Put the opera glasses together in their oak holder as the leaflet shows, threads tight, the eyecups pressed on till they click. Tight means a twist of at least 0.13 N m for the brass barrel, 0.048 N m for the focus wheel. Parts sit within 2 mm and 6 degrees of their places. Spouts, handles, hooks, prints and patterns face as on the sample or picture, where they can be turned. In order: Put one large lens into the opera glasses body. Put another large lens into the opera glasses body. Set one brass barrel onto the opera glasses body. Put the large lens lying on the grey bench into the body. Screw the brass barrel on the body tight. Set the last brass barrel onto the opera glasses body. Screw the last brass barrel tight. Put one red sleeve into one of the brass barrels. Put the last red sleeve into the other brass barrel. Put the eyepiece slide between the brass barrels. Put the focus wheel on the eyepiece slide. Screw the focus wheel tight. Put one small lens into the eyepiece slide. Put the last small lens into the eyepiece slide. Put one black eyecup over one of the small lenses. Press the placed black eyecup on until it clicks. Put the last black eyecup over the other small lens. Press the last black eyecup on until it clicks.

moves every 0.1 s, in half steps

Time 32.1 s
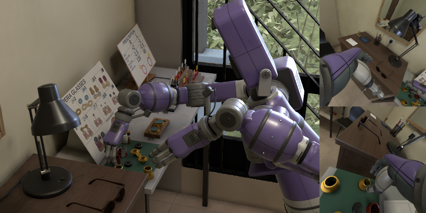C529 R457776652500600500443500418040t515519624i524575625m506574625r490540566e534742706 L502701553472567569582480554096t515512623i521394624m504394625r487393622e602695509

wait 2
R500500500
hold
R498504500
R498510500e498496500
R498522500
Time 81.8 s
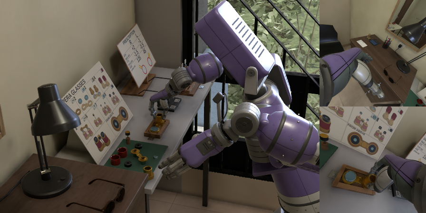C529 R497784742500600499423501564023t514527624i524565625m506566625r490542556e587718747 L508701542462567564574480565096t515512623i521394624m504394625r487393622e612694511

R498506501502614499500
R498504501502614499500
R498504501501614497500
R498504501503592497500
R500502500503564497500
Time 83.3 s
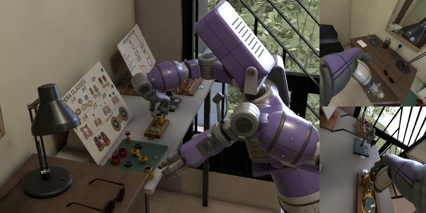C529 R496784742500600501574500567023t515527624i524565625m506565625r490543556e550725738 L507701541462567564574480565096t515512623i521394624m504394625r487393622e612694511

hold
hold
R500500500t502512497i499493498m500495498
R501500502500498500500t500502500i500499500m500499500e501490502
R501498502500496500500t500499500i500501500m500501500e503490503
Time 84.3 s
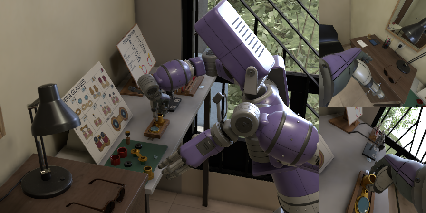C529 R496784742500600500541500591032t515523625i524569626m506570625r490543556e556723741 L507701541462567564574480564096t515512623i521394624m504394625r487393622e612694511

R500500500498386501500t500499500i500502500r500498504e588478532
R502500499498384501500i499501500m500501500r500499505
R502498499498386501500r500499505
R502500499500384500500r500499506
R501500502498384501500r500499505
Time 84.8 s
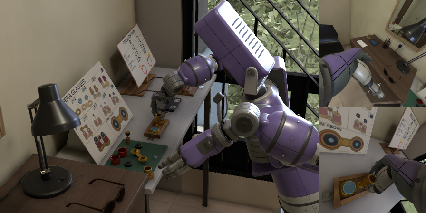C529 R497784742501600500445501584034t515522624i524571626m506571625r490541562e579718747 L507701541462567564574480564096t515512623i521394624m504394625r487393622e612695511

R501500502498384501500r500499504
R501500502499398503500
R498500501499412503500
R499498503496420502500
R499498503498422501500
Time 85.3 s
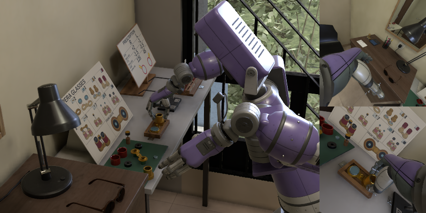C529 R497784742501600501402501518034t515522625i523571626m506571625r490540566e592716747 L507701541462567564574480564096t515512623i521394624m504394625r487393622e612695511

R499500503498424501500
R498500501500424500500
R498500501500418500500
R498500501498412501500
R498500501498404501500e430506497
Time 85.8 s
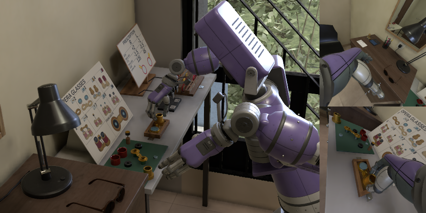C529 R497784743501600500416501446034t515522625i523571626m506571625r490540566e585718747 L507701541462567564574480564096t515512623i521394624m504394625r487393622e612695511

R499500498499394503500
R497496499501386502500
R499502498500384500500
R499500498500386500500e380512465
R502502499502392499500
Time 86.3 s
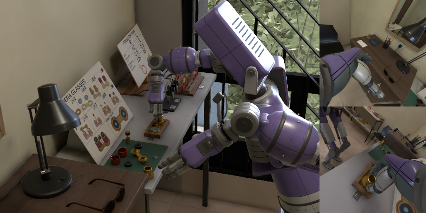C529 R496784742499600499497499400034t515522625i523571626m506571625r490540566e560721743 L507701542462567564574480565096t515512623i521394624m504394625r487393622e612694511

R500500500504416498500
R500502500503456497500
hold
R503500501
R503500501500500500500
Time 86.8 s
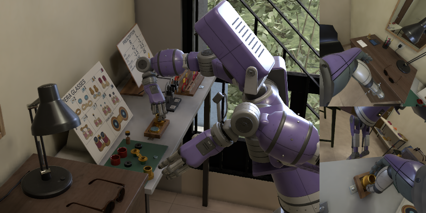C529 R496783742500600500535500406034t515522625i523571626m506571625r490540566e549722738 L507701542462567564574480565096t515512623i521394624m504394625r487393622e612694511

R500500500
hold
Rt500506500i500494500m501495500
R500502500502502499500
Ri500494500m500495500
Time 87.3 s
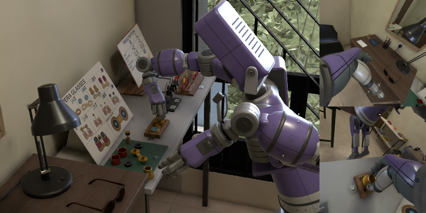C529 R496784742500600500534500406027t515525625i524567626m507567625r490540566e549722738 L507701541462567564574480565096t515512623i521394624m504394625r487393622e612694511

R500502500500504500500t500499500i500499500m500495500
R500504500500518500500t500508498i500495499m500497499
R501504502501544502500t501518495i499491497m500494497r500501498
R501504502501574502500t503527491i498488496m499490495r500500497
R501504502500596500500
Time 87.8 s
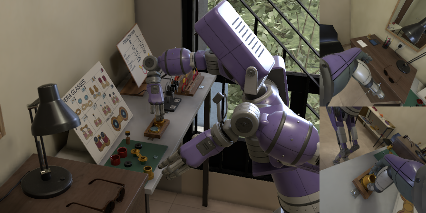C529 R496784742500600501498501400024t514527624i524565625m506566625r490540563e557722741 L507701541462567564574480564096t515512623i521394624m504394625r487393622e612694511

R501504502500608500500m499489496r500500497
R500504500500612500500i498488496r500500497
R500506500499612503500
R501506502499612503500r500501497
R501504502501606502500
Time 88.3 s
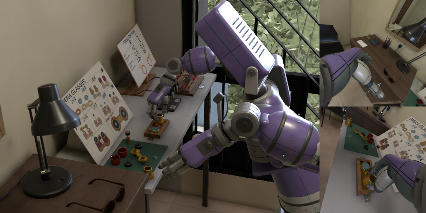C529 R497784742501600501416501445023t514528624i524565625m506566624r490541559e583718747 L508701541462567564574480564096t515512623i521394624m504394625r487393622e612694511

R500504500498582501500
R500506500499558503500r500501498
R500506500500548500500
R500506500500546500500
R500506500500546500500t505523492r500501499
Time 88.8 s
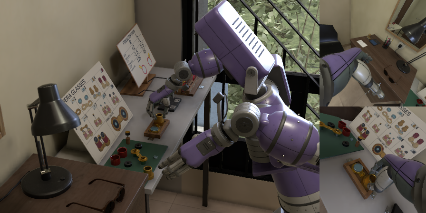C529 R497784742500600500400500493023t514528624i524565625m506566625r490542557e592716747 L507701541462567564574480564096t515512623i521394624m504394625r487393622e612694511

R500506500500546500500
R500508500502546499500
R500508500502546499500
R500506500500546500500
R500506500499546498500
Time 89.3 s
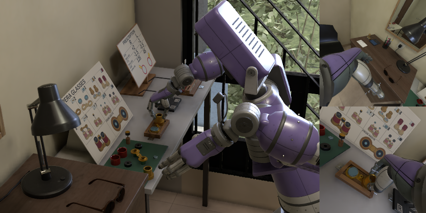C529 R496784742499600500406499533023t515528624i524565625m506566624r490543556e592716747 L507701541462567564574480565096t515512623i521394624m504394625r487393622e612694511

R500508500499546498500
R500508500502542499500
R500506500502532499500
R500506500501522497500
R500506500499516498500
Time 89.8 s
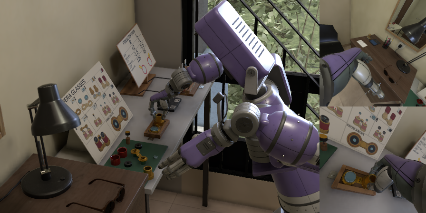C529 R496784742500600500418500557023t514528624i524565625m506566624r490543556e588718747 L507701541462567564574480565096t515512623i521394624m504394625r487393622e612694511

R500506500500516500500
R500500500500498500500
hold
hold
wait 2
Rt503520494i499489497m500491497
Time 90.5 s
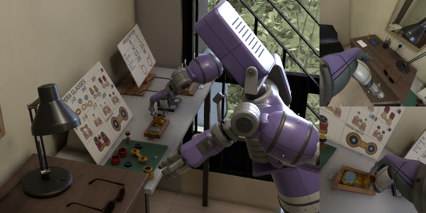C529 R496784742500600500419500559024t516527624i524566625m506566625r490543556e588718747 L507701541462567564574480565096t515512623i521394624m504394625r487393622e612694511

R500500500t501509498i499495499m500496499
R500498500t500499500i500501500m500501500
Rt500499500
R500498500t500499500i500502500m500502500
Rt500499500i500502500m500502500
Rt500497500i500503500m500503500
hold
Rm500501500r500499502
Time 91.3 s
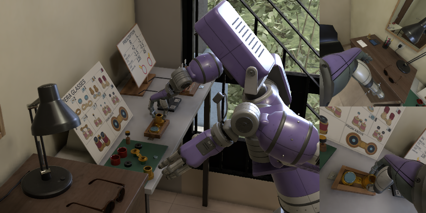C529 R496784742500600500419500559032t515523624i524570625m506570625r490543556e588718747 L507701541462567564574480565096t515512623i521394624m504394625r487393622e612694511

Ri500501500m500501500r500499505
R499502503r500497506
Rr500498506
Rr500499505
hold
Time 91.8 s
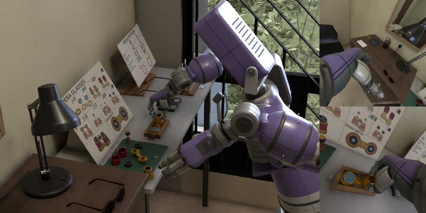C529 R496784743500600500419500559034t515522624i524571625m506571625r490540564e588718747 L507701541462567564574480565096t515512623i521394624m504394625r487393622e612694511

hold
R500500500500502500500t500504500i500495500m500496500
hold
R500500500500502500500t500504500i500495500m500496500
R500500500500502500500t500499500i500495500m500496500
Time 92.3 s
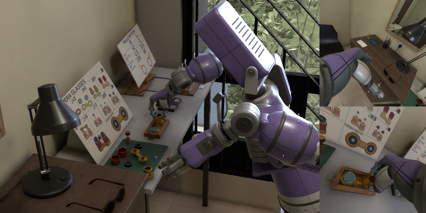C529 R496784743500600500420500560028t515524624i524567625m506567625r490540566e588718747 L507701541462567564574480565096t515512623i521394624m504394625r487393622e612694511

R500502500500512500500i500499500m500496500
R500504500500528500500m500496500
R499504498500540500500t500501500i500498500m501500500
R499502498500544500500t501512498i499493499m500496499r500500499
R500502500500546500500t502521495i498489497m500492497r500500497
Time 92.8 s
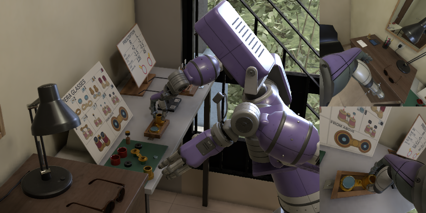C529 R496784742499600500437500577026t515524624i524564626m506565625r490540565e583720747 L507701541462567564574480565096t515512623i521394624m504394625r487393622e612694511

R500504500499546498500t503529490i498485495m499487494
R500504500501546497500r500500497
R500504500502544499500t504529490i498485494m499486494r500500497
R500504500500544500500i497485495
R500504500500546500500r500501497
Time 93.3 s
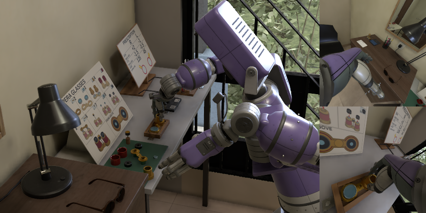C529 R496784742499600500472500596022t514526624i525562625m505564625r490540561e573723746 L507701541462567564574480565096t515512623i521394624m504394625r487393622e612694511

R500504500499546498500
R500506500499546498500r500501497
R500506500499544498500
R500504500500544500500
R500504500500546500500t505528490r500501499
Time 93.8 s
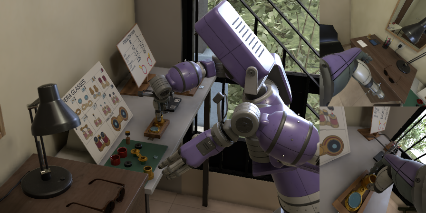C529 R496784742499600500511500599022t514526624i524563625m505564625r490542557e564727743 L507701541462567564574480565096t515512623i521394624m504394625r487393622e612694511

R500506500499546498500
R500506500499546498500
R498504501500544500500
R500504500500544500500
R498504501500546500500
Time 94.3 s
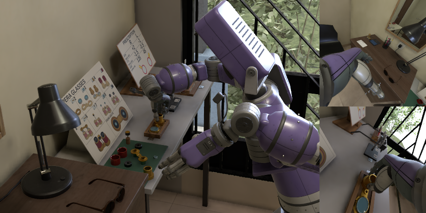C529 R497784742499600501549500587022t514526624i524563625m505563625r490543556e556730740 L508701541462567564574480565096t515512623i521394624m504394625r487393622e612694511

R498506501497546499500
R498504501497544499500
R498504501500534500500
R498504501500520500500
hold
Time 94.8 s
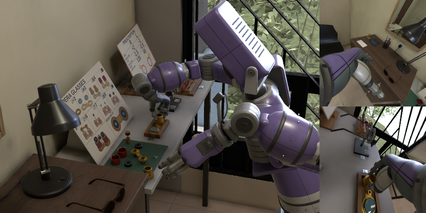C529 R497785742500600501574500567022t514526624i524563626m505564625r490543556e550726737 L507701541462567564574480565096t515512623i521394624m504394625r487393622e612694511

hold
R498500501t504521494i498488496m500490496
R498500501498496501500t501507499i499496499m500496499e499486503
R498498501t500499500i500501500m500501500
R497496499498492501500t500499500
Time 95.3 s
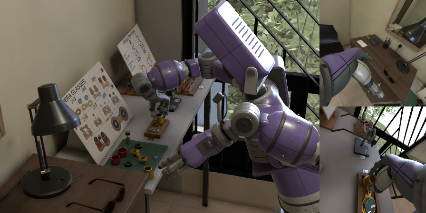C529 R496784743500600500574500568025t514525624i524564626m505564625r490543556e550724738 L507701541462567564574480565096t515512623i521394624m504394625r487393622e612694511

R499496498500466500500t500499500i500502500m500502500
R500498500500436500500t500499500i500502500m500502500
R500498500500408500500t500495500i500507500m500506500r500499501
R500500500500392500500t500497500m501507500r500499505e572478531
R500500500500386500500t501499500i499504500m501504500r500499505
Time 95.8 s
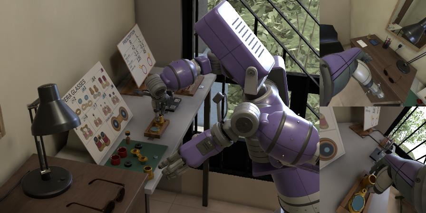C529 R496784742500600500513500599036t514521624i525572626m506572625r490541559e560722742 L507701541462567564574480564096t515512623i521394624m504394625r487393622e612694511

R500500500498384501500r500499506
R502500499498386501500r500499505
R503500501499390503500t500501500
R501500502499424503500r500500502
R499498503499464503500
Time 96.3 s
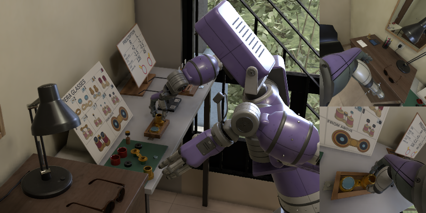C529 R496784742500600500434500576035t515522624i524572626m506572625r490540565e582718747 L508701542462567564574480564096t515512623i521394624m504394625r487393622e612694511

hold
R500500500500498500500
hold
hold
Rt500503500i500495499m500498500
Rt500505500i500493499m500495500
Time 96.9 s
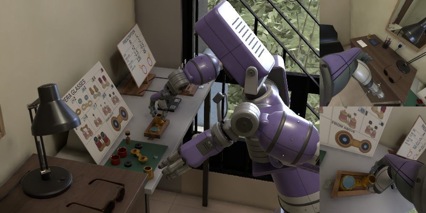C529 R496784742500600500433500574034t515522624i524571626m506572625r490541566e584718747 L507701541462567564574480564096t515512623i521394624m504394625r487393622e612694511

R501502502500502500500i500494500
R501502502500504500500t500504500i500496500m500495500
R500502500500506500500t500499500i500501500m500495500
R500504500500520500500m500495500
R500504500500536500500t500502500i500499500m501500500
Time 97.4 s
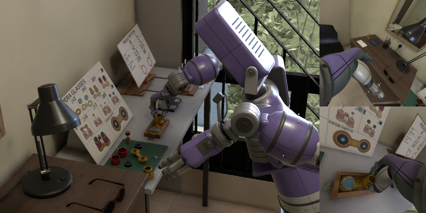C529 R496784743500600500437500578027t515524625i524567625m506565626r490541566e582718747 L507701541462567564574480565096t515512623i521394624m504394625r487393622e612694511

R500504500500544500500t501514497i499493499m500497498r500500499
R499502498500544500500t503525493i499488497m499492496r500500497
R498502501500546500500t504531489i498485495m499487494
R498504501500546500500r500500497
R498504501499546498500t505529490m500487495r500500497
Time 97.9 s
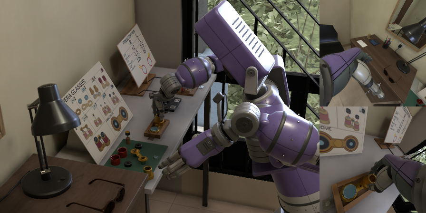C529 R496784742499600499473500596023t512527624i524565625m506564624r490541562e573721746 L508701541462567564574480565096t515512623i521394624m504394625r487393622e612694511

R498502501499544498500t507529489
R498502501500546500500r500501497
R498504501500546500500
R498504501500546500500
R498504501499546498500t511529490r500501497
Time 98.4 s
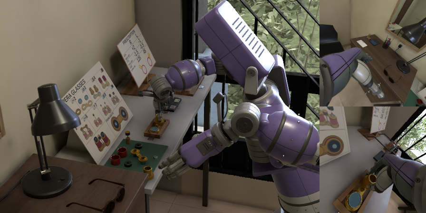C529 R496784742499600499511501599022t510528624i524564625m507565625r490542559e563723743 L508701541462567564574480565096t515512623i521394624m504394625r487393622e612694511

R499504503499546498500
R501504502500546500500t513529490i497486496m499486495
R500504500500546500500
R498504501500544500500t515529489m499486494r500501500
R498504501499536498500
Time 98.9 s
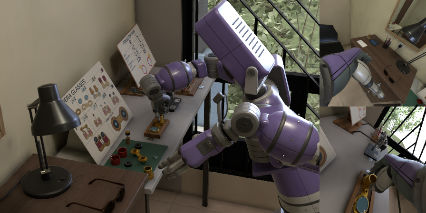C529 R496784742499600500548501588022t508528623i524563625m507565625r490543556e555726740 L508701541462567564574480565096t515512623i521394624m504394625r487393622e612694511

R498504501499526498500t518530489i497487495
R500504500500518500500
R500502500500516500500t519530489m498484493
R500500500500498500500t521530489
hold
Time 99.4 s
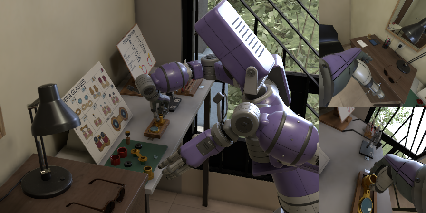C529 R496784742500600500559500581021t507528623i524562625m507565625r490543556e553727739 L507701542462567564574480565096t515512623i521394624m504394625r487393622e612694511

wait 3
Rt515525492i497489496m499487495
R500498500t507510499i499496499m500495499
Rt500499500i500501500m500501500
R500496500t501499500
Rt502499500i500502500m500501500
